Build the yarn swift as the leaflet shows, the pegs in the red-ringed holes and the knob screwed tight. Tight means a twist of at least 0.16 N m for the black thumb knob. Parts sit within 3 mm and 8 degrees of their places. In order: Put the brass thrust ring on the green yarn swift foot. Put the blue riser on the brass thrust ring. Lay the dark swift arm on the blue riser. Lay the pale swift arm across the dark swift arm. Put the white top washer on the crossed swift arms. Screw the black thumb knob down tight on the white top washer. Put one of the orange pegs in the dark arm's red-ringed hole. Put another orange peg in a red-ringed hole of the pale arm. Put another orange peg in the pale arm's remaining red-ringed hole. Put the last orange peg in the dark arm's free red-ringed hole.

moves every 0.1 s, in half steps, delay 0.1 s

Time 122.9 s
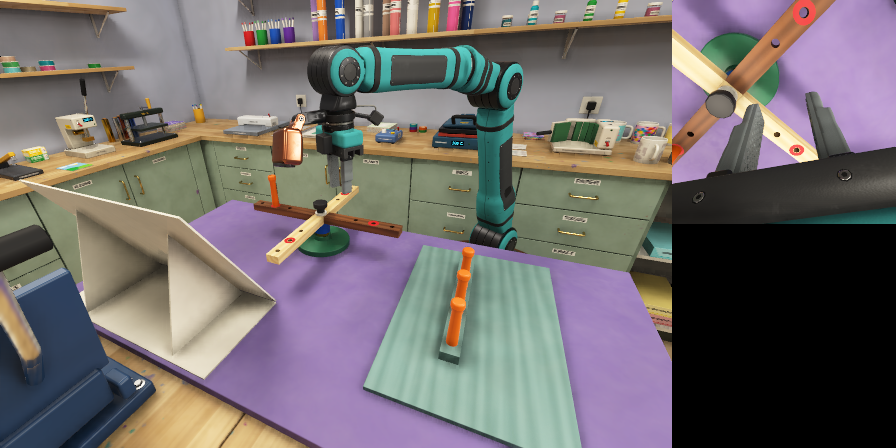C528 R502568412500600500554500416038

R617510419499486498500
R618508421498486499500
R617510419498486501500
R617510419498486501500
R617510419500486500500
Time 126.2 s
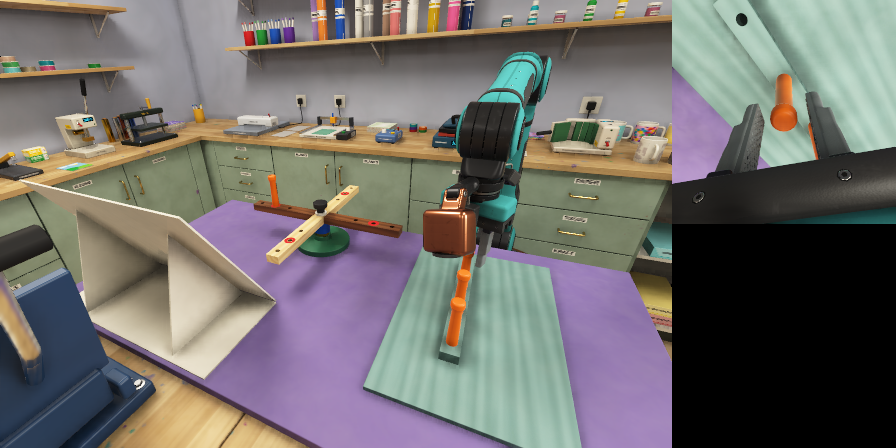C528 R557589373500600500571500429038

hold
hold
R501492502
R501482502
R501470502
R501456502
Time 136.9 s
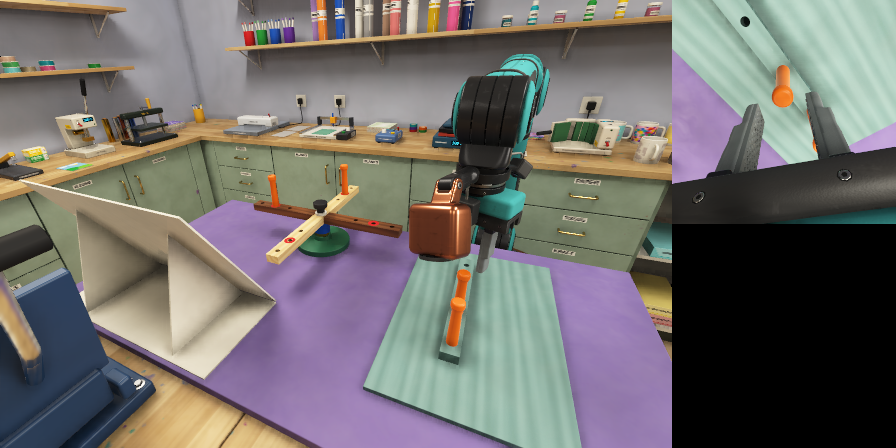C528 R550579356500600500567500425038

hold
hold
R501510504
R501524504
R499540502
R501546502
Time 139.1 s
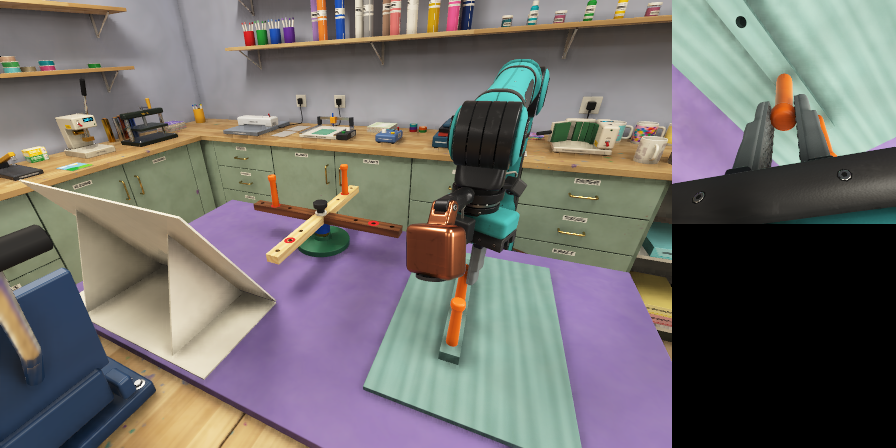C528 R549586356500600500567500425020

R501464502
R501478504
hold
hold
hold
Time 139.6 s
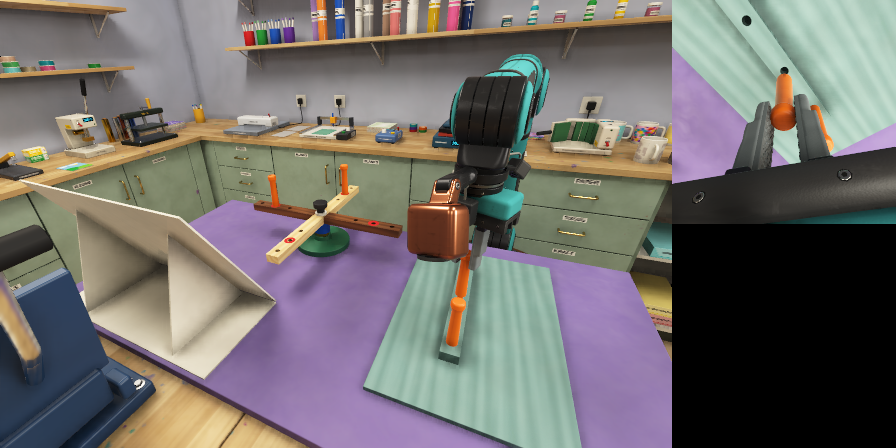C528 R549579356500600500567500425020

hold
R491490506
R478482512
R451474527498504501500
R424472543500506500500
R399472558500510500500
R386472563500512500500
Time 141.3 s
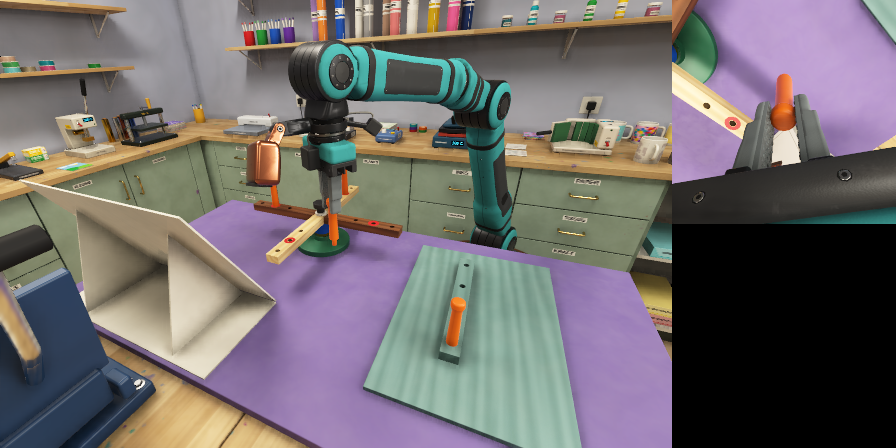C528 R493566387501600500548500413020

R397490556501510502500
R415500547501508502500
R449510532
R475516517
R493512506
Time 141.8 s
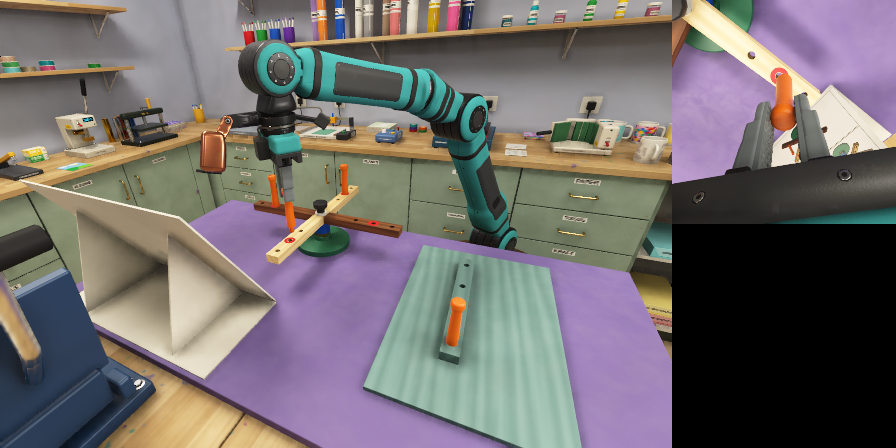C528 R472565398501600501542500409020

hold
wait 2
R504498501
hold
R504502501
R504508501
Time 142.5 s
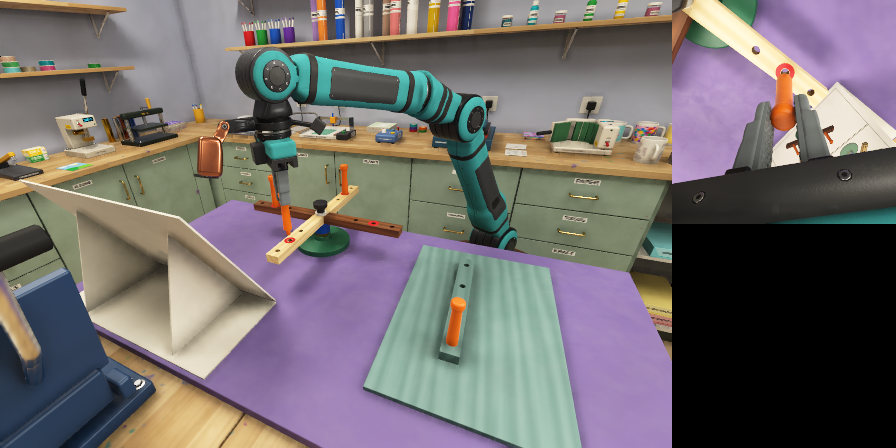C528 R471567399500600501542501409020

R502514501
R502516499
R502514499
R504512501
R504514501
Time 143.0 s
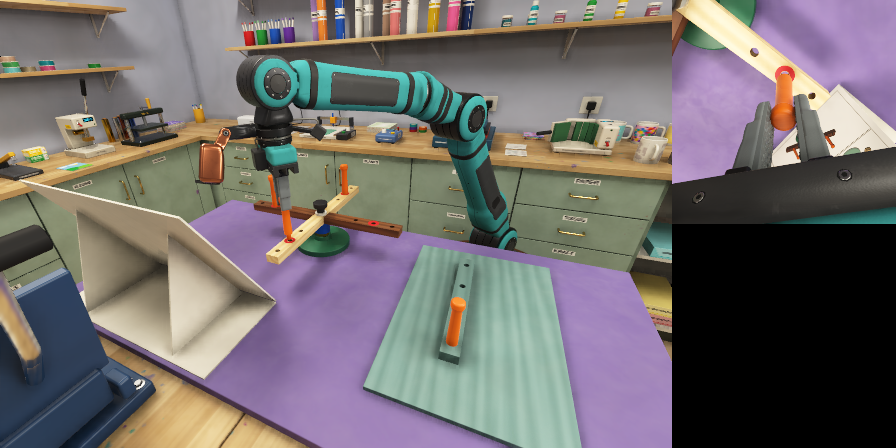C528 R471570399500600501542501409020

R504514501
R502514501
R502510501
R502506501
hold
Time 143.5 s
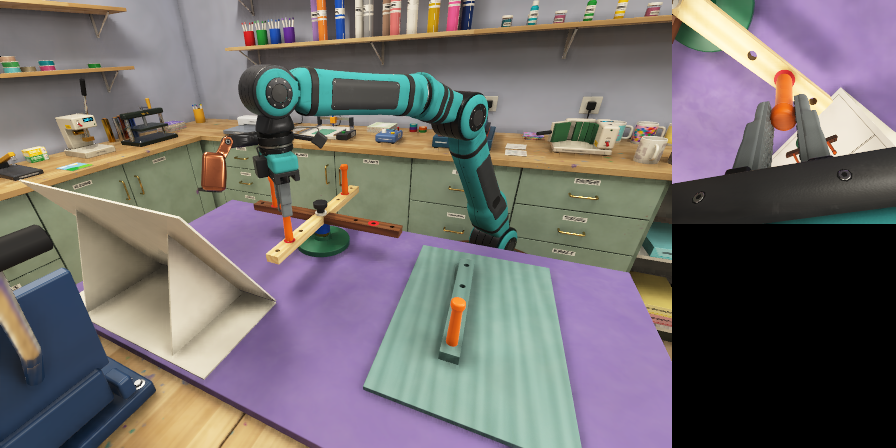C528 R471574399500600501542501409020

hold
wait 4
R506496498
hold
hold
hold
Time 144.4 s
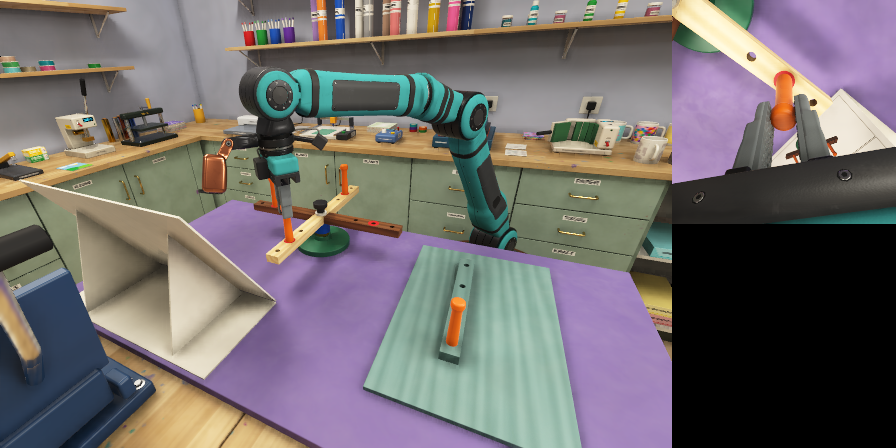C528 R471574399500600501542501409020

hold
R502498501500500500515
hold
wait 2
R502488501
R502474501
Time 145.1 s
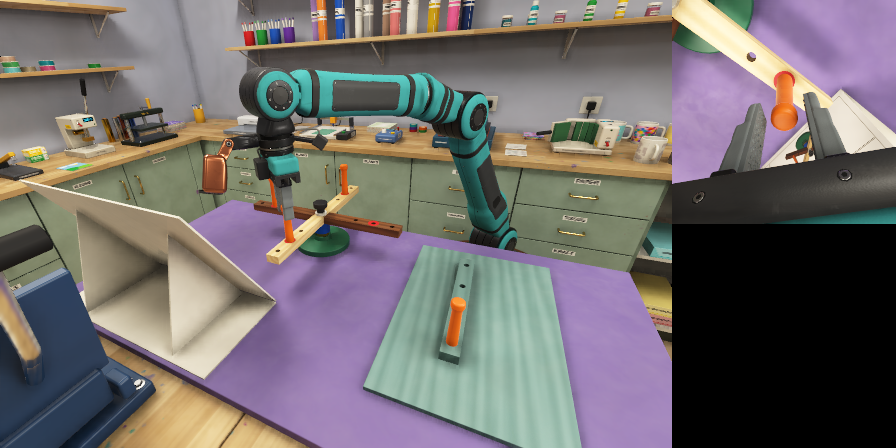C528 R471575399500600501542501409035

R506460498
R511448495
R528450480500498500500
R553460459500496500500
R578478436500494500500
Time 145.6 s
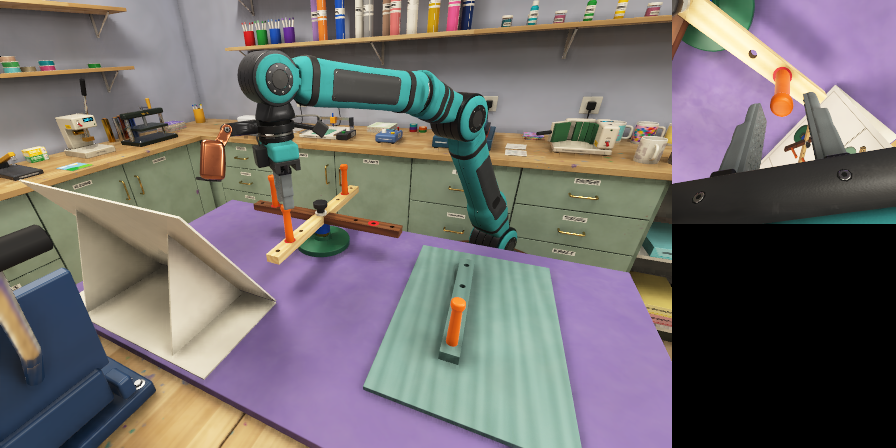C528 R472567398500600501542501409035

R599494420500490500500
R610506413500488500504
R613512410498488501500
R613514410498488501500
R613512410498486501500
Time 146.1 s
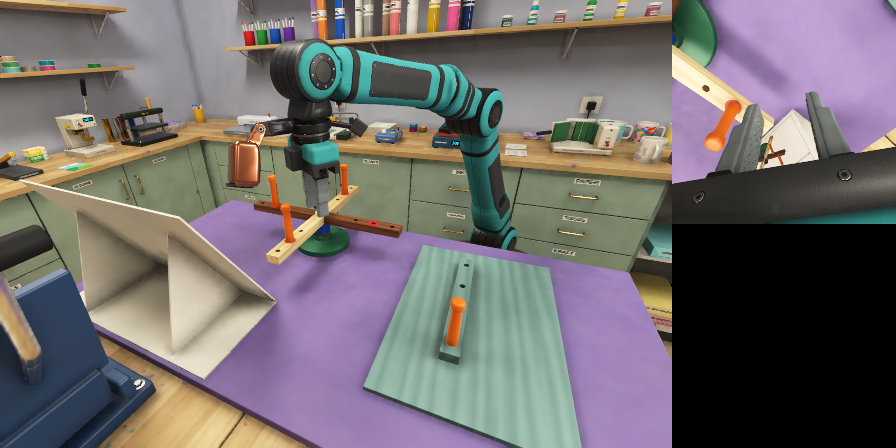C528 R491566382500600501548501412039

R612514408500486500500
R612516408500486500500
R612514408498486499500
R613514410498486499500
R613514410498488499500
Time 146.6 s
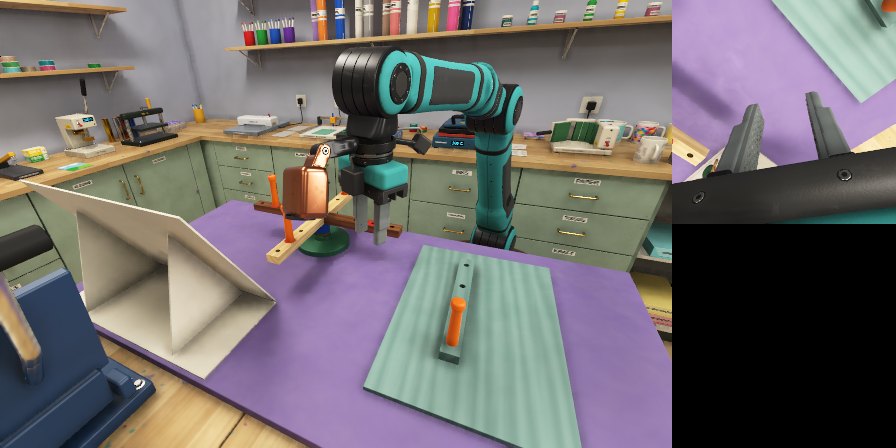C528 R514570362500600501556501417039

R613518410500488500500
R606522414500490500500
R594526426500492500500
R570528444498494499500
R543530468
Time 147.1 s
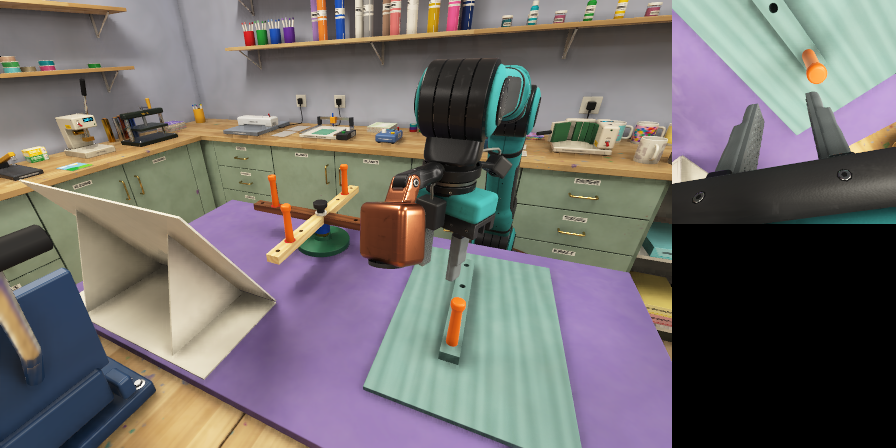C528 R536574344499600501563501422039

R519524487
R507514496
hold
hold
hold
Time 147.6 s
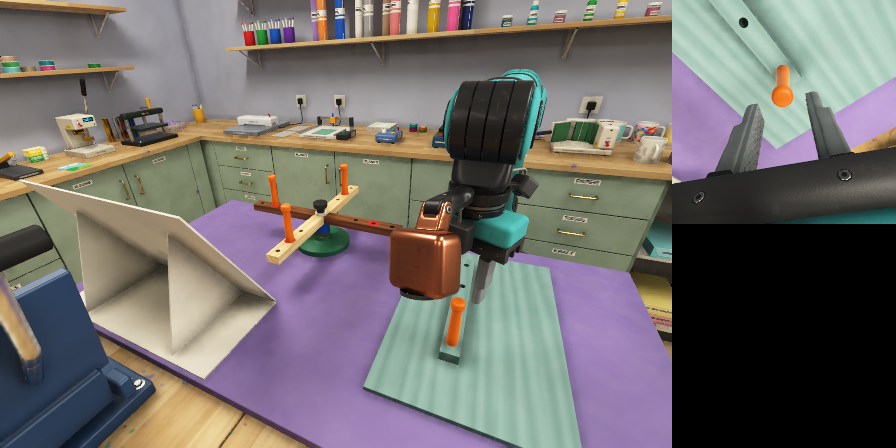C528 R542579339500600500564500423039

hold
hold
R499498504
R497498505
hold
R499498502
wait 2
R502510501
R502524501
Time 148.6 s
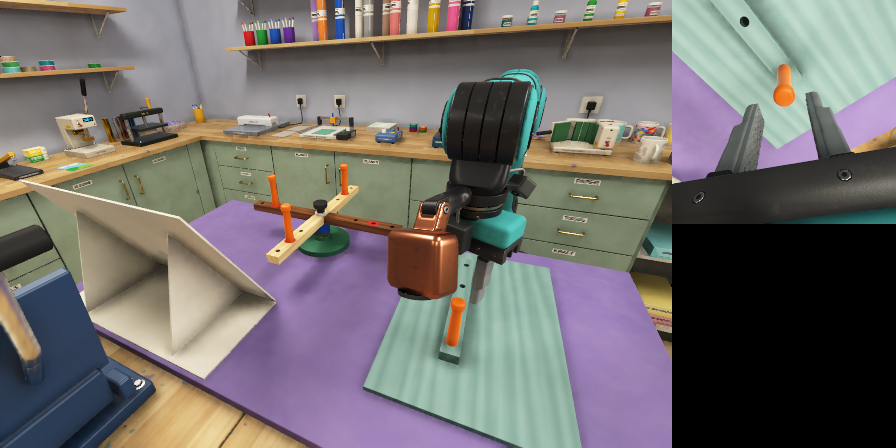C528 R542579339500600500564500423039

R502540501
R501546502
R501540504
R501530502
hold
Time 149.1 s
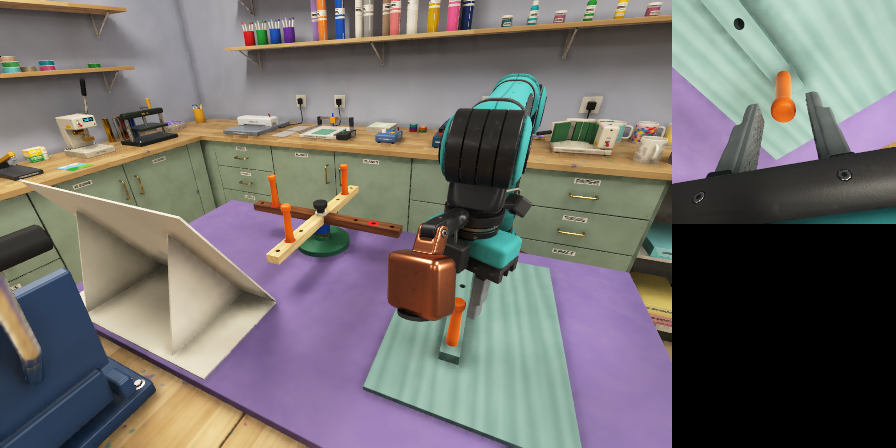C528 R542587339500600500564500423039

R501504502
hold
R501498502500500500471
R501498502
hold
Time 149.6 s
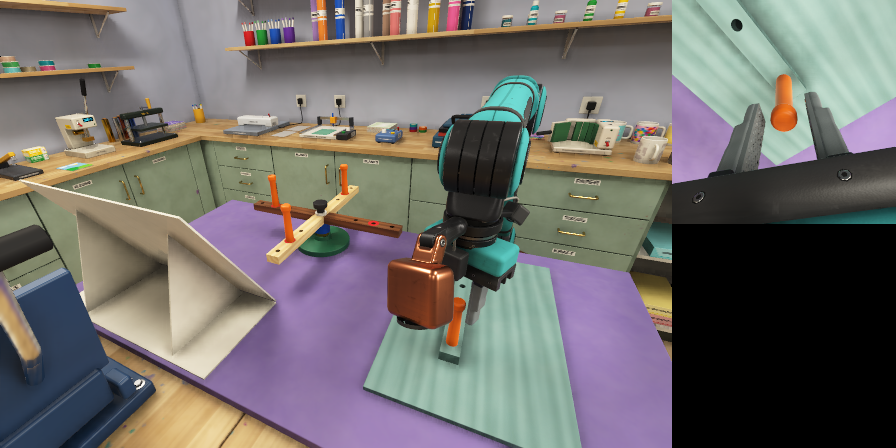C528 R542589339500600500564500423026

hold
R501496502
R501488502
R501478502
R501462502
R501452502
R501452502
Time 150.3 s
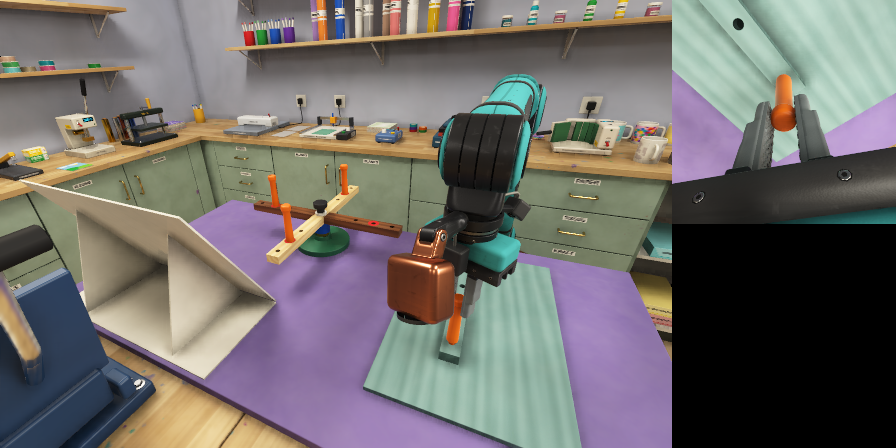C528 R542587339500600500564500423020

R501458502
R501472502
hold
hold
hold
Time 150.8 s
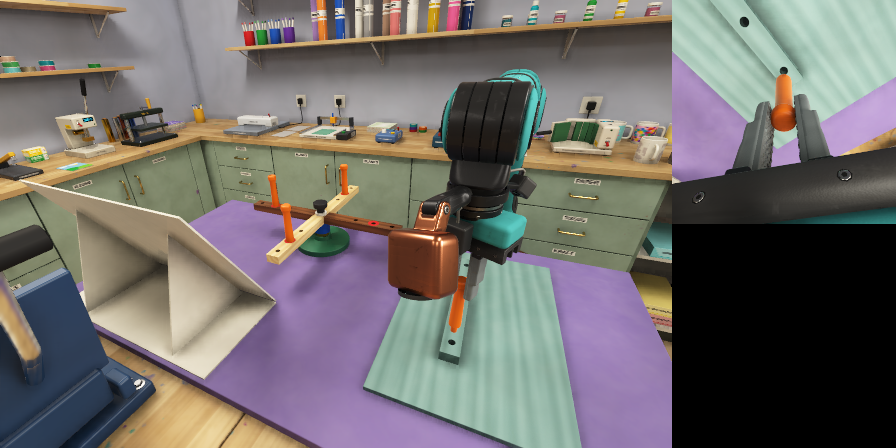C528 R542579339500600500564500423020

R499490513
R493482527500502500500
R484472558500504500500
R473468588500508500500
R466466612500510500500
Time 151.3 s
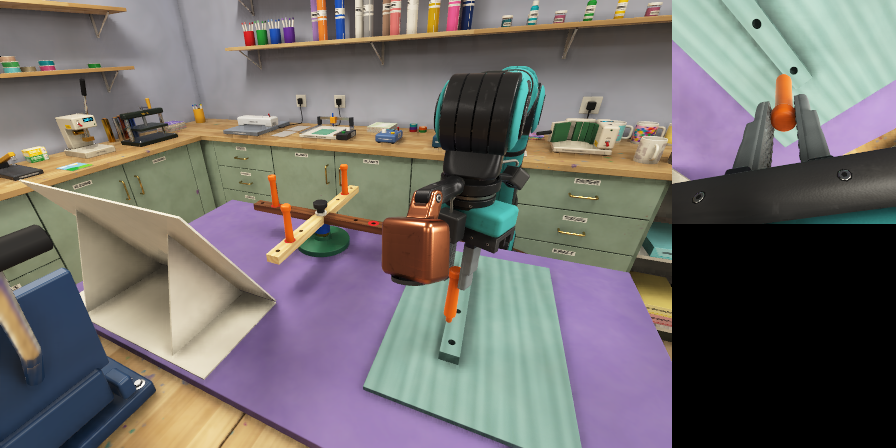C528 R540577344500600500563500423020

R461468626500512500500
R460470631500512500500
R459472633501514502500
R459470633501514502500
R459472633501516502500
